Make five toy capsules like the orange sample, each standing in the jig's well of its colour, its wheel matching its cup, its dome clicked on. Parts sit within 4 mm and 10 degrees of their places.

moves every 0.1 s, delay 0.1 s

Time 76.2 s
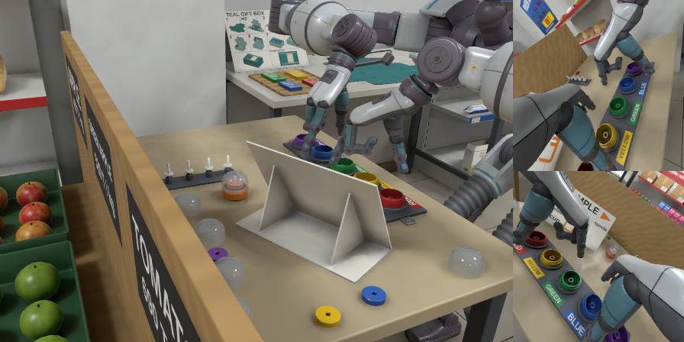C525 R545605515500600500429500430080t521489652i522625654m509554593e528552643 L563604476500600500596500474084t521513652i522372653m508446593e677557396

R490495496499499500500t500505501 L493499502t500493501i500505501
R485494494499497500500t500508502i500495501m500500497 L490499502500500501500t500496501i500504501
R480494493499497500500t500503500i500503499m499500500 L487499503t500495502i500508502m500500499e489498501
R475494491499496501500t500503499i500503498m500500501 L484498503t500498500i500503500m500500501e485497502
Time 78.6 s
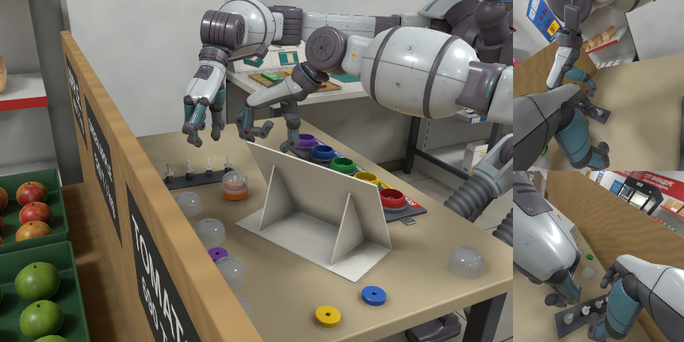C525 R474598487498600493460493409032t524521639i524593637m509554593e524558619 L507600488493600502596507473034t523480641i524407637m508446593e627556412

R468502488499495501500t500504496i500496499e499505474 L474502506501500502500t500496494i500504498
R468504488499496501500e500504473 L475503506t501496497i501504500
R468504487499496501500t500504499i501495500e501504470 L477504505500500502500i500504500
R469505488499496501500t500502500i500495500 L479504504t500497500i500504501
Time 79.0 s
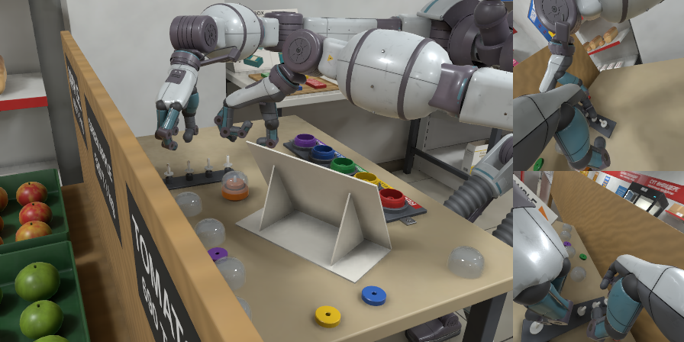C525 R460599482498600492466491406025t524526634i525589635m509554593e524561606 L496601490492600503596509473026t524475633i525412635m508446593e619557417

R471506489499496502500t501503500i501495500 L482507503t500496500i501504500e489501508
R475508491499496502500t500504500i500495500 L486508503t500495500i501504500
R480510493t500506500i500495500 L491509502500500501500t500494500i500505500
R487511495500499501500t500506500i501496500 L495509501t500496500i500504500
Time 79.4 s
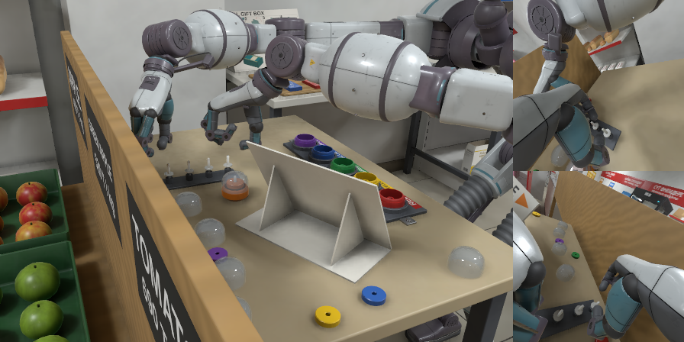C525 R449602477498599490473490404018t524530634i526583635m509554593e525563593 L489604492491600503596509473019t524470634i526417635m508446593e615558420

R494511497500499501500i501495500 L498508500t500496500i500505500
R498509499 L500506500t500494500i501504500
R499506500t500502500 L501504501t500497500
Rt500503500 Lt500497500
